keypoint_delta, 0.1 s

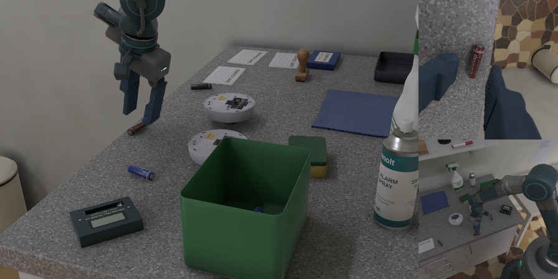R -165 392 919, -21 94 25, -81 -31 50, 36. Camera 443, -1 45 89, 100 3 0

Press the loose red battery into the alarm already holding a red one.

R501508501491497505507503496
